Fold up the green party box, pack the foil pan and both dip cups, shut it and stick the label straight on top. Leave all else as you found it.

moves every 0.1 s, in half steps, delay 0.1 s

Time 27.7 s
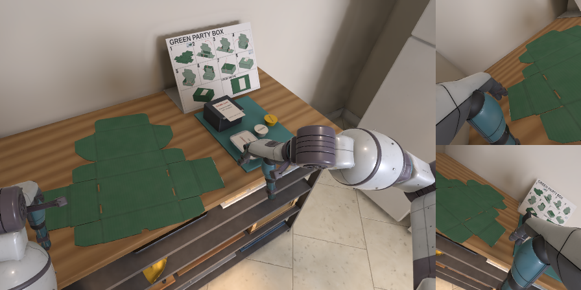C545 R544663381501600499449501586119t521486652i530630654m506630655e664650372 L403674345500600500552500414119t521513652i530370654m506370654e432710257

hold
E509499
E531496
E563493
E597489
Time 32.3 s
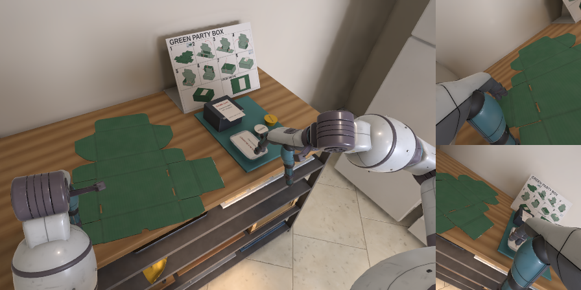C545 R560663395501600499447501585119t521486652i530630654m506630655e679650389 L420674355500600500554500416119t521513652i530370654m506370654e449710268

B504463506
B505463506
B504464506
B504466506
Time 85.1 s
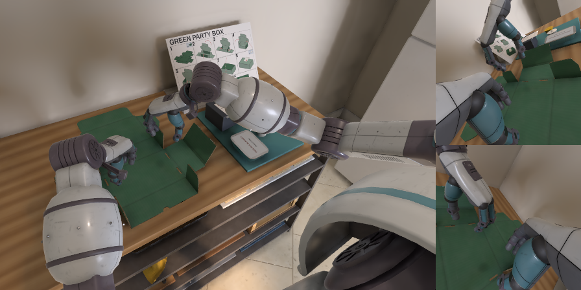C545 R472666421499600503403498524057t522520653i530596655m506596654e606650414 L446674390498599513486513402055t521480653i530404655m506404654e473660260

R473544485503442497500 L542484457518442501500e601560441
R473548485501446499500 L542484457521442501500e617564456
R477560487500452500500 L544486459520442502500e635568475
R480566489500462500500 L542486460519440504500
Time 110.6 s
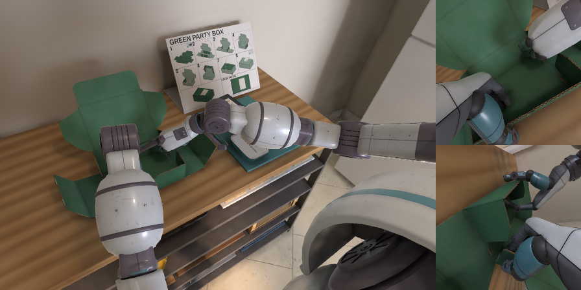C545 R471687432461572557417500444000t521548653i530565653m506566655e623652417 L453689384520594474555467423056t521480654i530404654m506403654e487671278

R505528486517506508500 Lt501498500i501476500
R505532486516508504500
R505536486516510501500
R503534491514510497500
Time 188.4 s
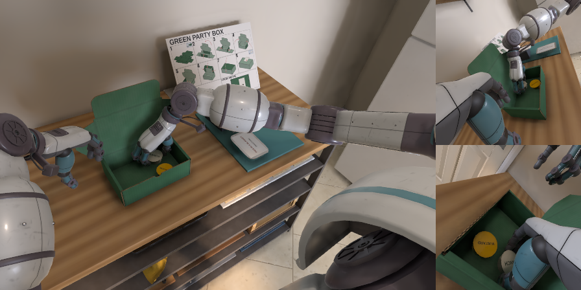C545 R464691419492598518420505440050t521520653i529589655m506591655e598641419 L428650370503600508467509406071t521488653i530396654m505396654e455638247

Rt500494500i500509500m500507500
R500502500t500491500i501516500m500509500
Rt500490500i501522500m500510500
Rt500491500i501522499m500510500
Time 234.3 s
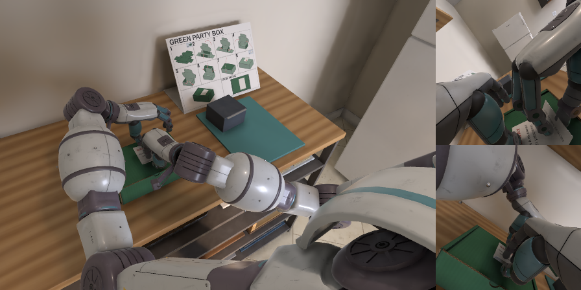C545 R467671400479593531444463574014t522539653i530574654m506573654e599677369 L464668424527594520425534443071t521487654i529396654m506396654e467649302

R503498497484500491500 L500506500t500504499
R507496490488500492500t500495501
R511494483496500496500 L501504499
R516486477501500501500 Lt496504500
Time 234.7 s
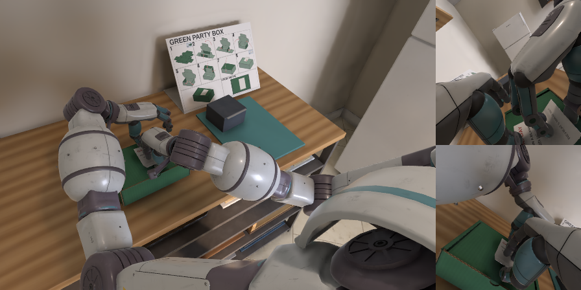C545 R468672399486597521442475577024t522533653i530578654m506577654e595673375 L464668424527594519425533442071t524488653i529396654m506396654e467649302

R530476468510500507500t499498500m499501500e528512496 Lt496503500
R547462462517498514500t499500500e545516501 Lt495503500
R566454474519492515500t500505500e571518515 Lt495503500
R580450490515484514500t500506500e590514529 Lt495503500
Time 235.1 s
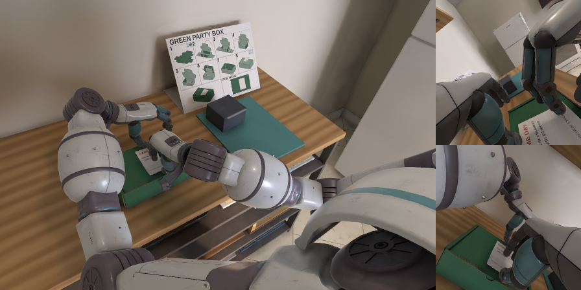C545 R475665392479593529443464574026t521532653i530578654m505578654e601676374 L464668424528594520426534443072t523489653i529396654m506396654e467649302

R588448505512478514500e608506546 L500506503
R585454511508476512500e609498550 L500508503
R553470511504484507500
R517490505 Lt496502500
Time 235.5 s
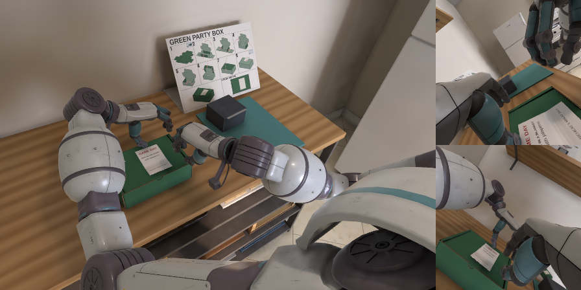C545 R493654393465588532437453561021t521537653i530578654m505578654e622677383 L465668424527594520425534442073t521490653i529396654m506396654e467649301

Lt497500500
R496502502500500500500
hold
L500506503
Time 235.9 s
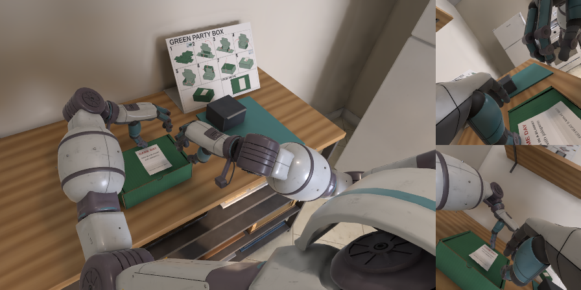C545 R493654393465588532436452560021t521538653i530578654m505578654e626677384 L464668424527594519425534442072t521488653i529396654m506396654e467649301

L500506503
hold
R497502500
R496504502
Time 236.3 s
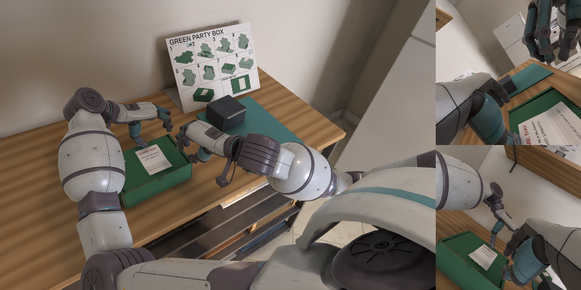C545 R493654393465588532436452560021t521538653i530578654m505578654e626677384 L464668424527594519425534442072t521489653i529396654m506396654e467649302

Lt497501500
hold
hold
L508506491
L522506474
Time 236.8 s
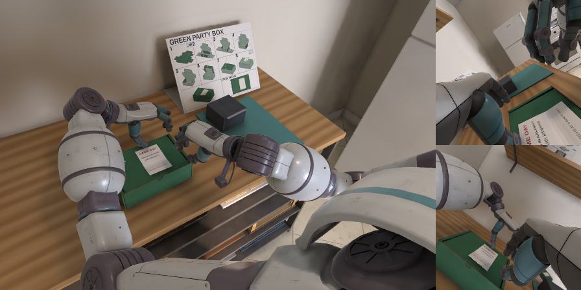C545 R493654393465588532436452560021t521538653i530578654m505578654e626677384 L464668424527594520425534442072t521489653i529396654m506396654e467649302

L530508462
L531506461t502501501
L530506462t504501501
L528506464t505502501
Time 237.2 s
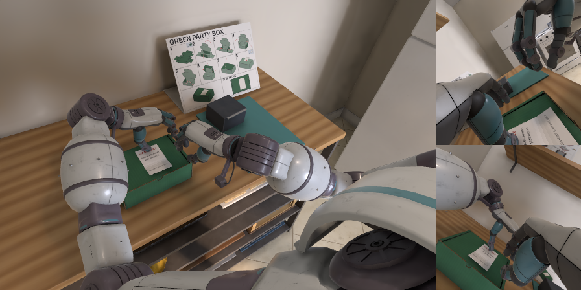C545 R493654393465588532436452560021t521538653i530578654m505578654e626677384 L470668417527594520425533443071t516488653i529396654m506396654e468653294

L527506465t505502500
L527506465t505502500
L527506465t504502500
L527506465t504502500
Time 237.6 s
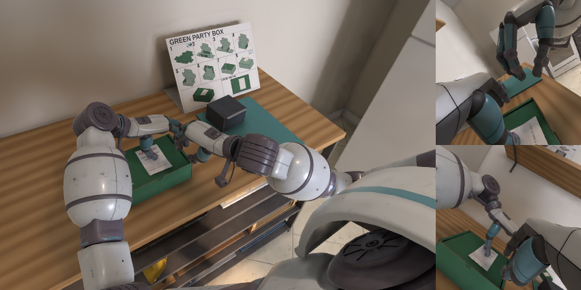C545 R493654393465588532436452560021t521538653i530578654m505578654e626677384 L475669410527594520425534443071t520488653i529396654m506396654e469656285

L524506468
L522506471
L516506480
Rm500506503 Lt502503500
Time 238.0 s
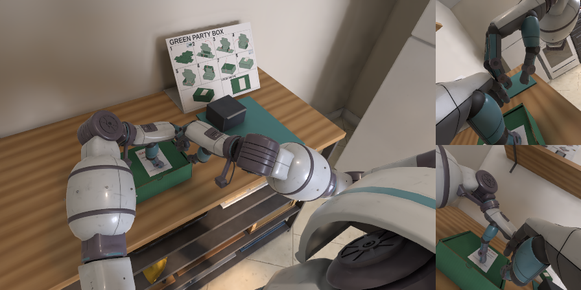C545 R493654393464588532436452560018t521538653i530578654m506573652e626677384 L480669403527594520425534442071t522488653i529396654m506396654e470658278

Rm500509504 L507504496i502500501
Rm500511504
R497504506m500512504
R508500500t500497500i500504500m500517504 L503496497t501503500i503499500
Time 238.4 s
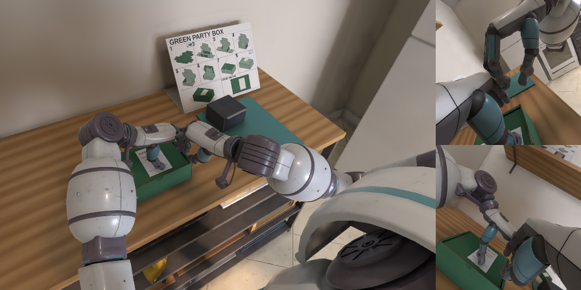C545 R493654392464587533437451560017t521537653i530578654m506571652e626677384 L481669402528594519426534442071t522488653i529397655m506396654e470658278

R528494488t500493500i500507500m499523504 L500482500
R548482493t500490500i500510500m499525503 L488456492t499501500
R561468508t500489500i500510500m499522500e539492520 L472430480t499498500
R567462522t500489500i500511500m500506499e543486530 L459420465i499500500
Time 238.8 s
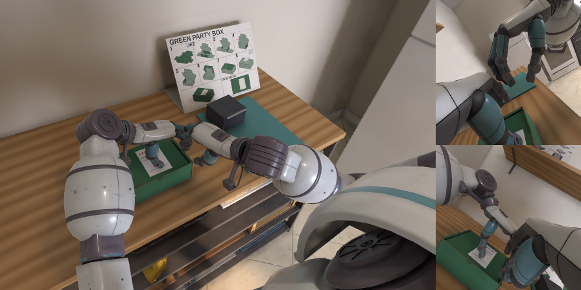C545 R499652391464588533436452560038t521531653i530585654m506593656e630678383 L480664402528594519426534442074t523490653i532396655m506396654e469657278

R562464533m500498499e545484531 L449422452501496501500t499498500i498500500
R555470541m500494499e545482531 L441436437500492503500
R545472545e542480534 L437446424502488504500
R541478547e541480533 L435456417504486504500
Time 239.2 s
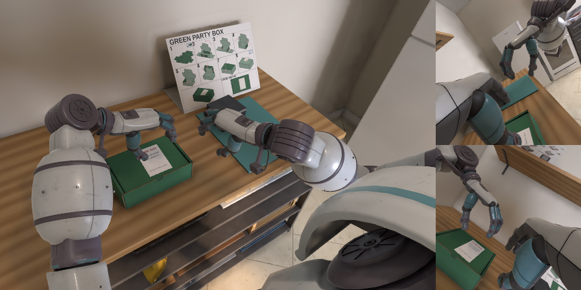C545 R512644398464588532436452560056t521521653i530596654m506598655e640674390 L469648392526594521427533441072t522488653i530396655m506396654e462650271

R541476547e539480531 L435458415504486504500
R531480537e531482523 L448468435502488504500
R515492519 L476484470
hold
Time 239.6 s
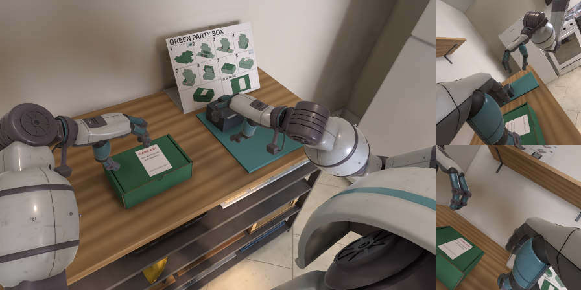C545 R521639407464588532436452560056t521520653i530596654m506597654e648670396 L456638375520594527432533434072t521488653i530396655m506396654e459645253

hold
hold
hold
hold
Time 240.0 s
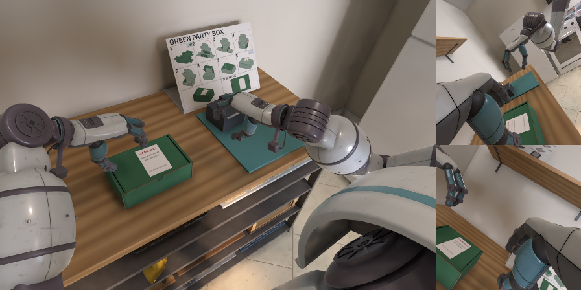C545 R521639408465588532436452560056t521520653i530596654m506597654e649670397 L455638374520594526433533434072t521488653i530396655m506396654e458644253

R501498496 L499502499
hold
L500502500
hold
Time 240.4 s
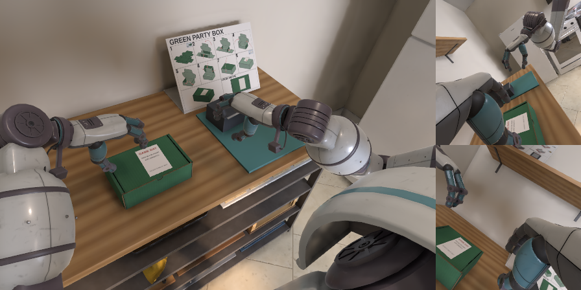C545 R521639407465588532436452560056t521520653i530596654m506597654e649670396 L455638374520594526432533434072t521488653i530396655m506396654e458644253

hold
hold
hold
hold
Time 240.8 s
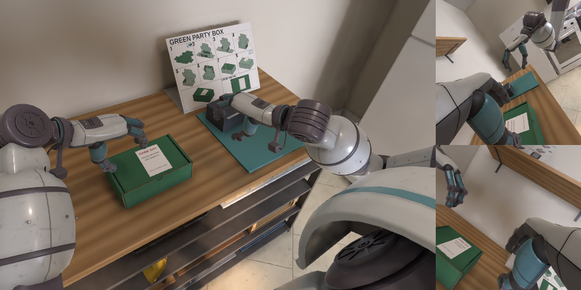C545 R521639407465588532436452560056t521520653i530596654m506597654e649670396 L455639374520594526432532434072t521488653i530396655m506396654e458644253

hold
hold
